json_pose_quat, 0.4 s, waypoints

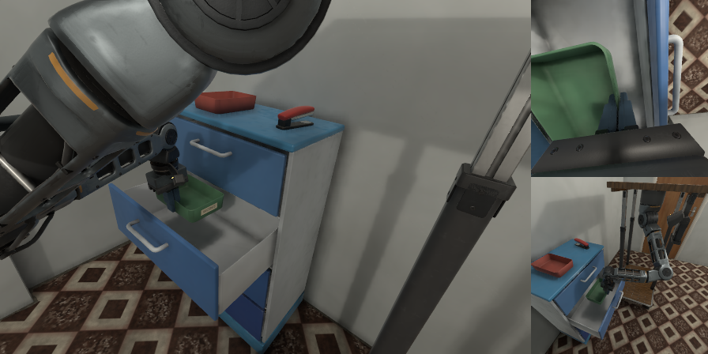R 703 -163 683, 0 -9 -100, 1 100 -9, 7. Camera 150 164 1102, 51 -73 -45, -79 -61 9
{"arm": {"position": [0.703, -0.163, 0.683], "rotation": [0.001, -0.007, -0.999, 0.047], "gripper": 0.007}}

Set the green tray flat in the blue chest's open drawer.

{"arm": {"position": [0.704, -0.212, 0.580], "rotation": [-0.001, -0.007, -0.999, 0.050], "gripper": 0.000}}
